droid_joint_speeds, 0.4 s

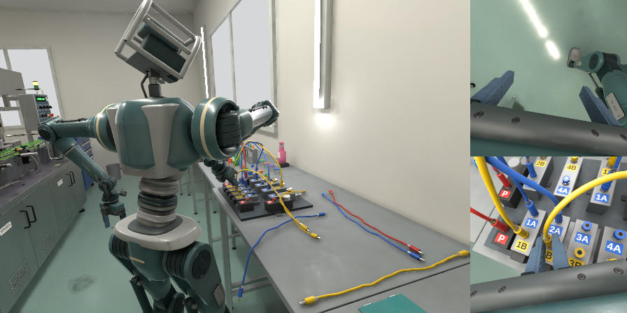R joints 96 4 -127 112 47 -83 137, 435 -38 936, 65 -18 -74, -26 -97 1, 12. L joints 73 104 -147 127 -150 36 -127, 89 404 790, 0 -2 -100, 0 -100 2, 110. Torso joints 472. Base. Camera -575 -602 1332, 85 47 -22, 47 -88 -6

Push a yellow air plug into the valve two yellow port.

[0.00, 0.01, 0.01, 0.00, 0.01, 0.01, -0.01, 0.79, 0.01, -0.01, -0.01, -0.01, 0.00, 0.00, 0.01, 0.00, 0.002, 0.000, 0.000, 0.000]
